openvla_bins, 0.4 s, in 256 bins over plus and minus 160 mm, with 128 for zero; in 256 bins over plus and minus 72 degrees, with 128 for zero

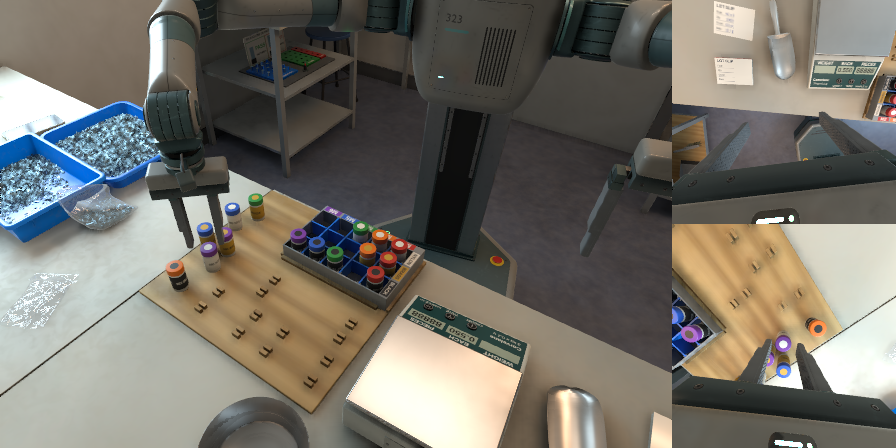R -250 27 869, 0 75 67, -99 11 -13, 46. L 420 47 625, 0 74 67, -93 -24 27, 128. Base. Camera 689, 0 -75 -67

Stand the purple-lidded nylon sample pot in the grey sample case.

128 137 136 128 128 128 91 128 128 128 128 128 128 255 128 128 128
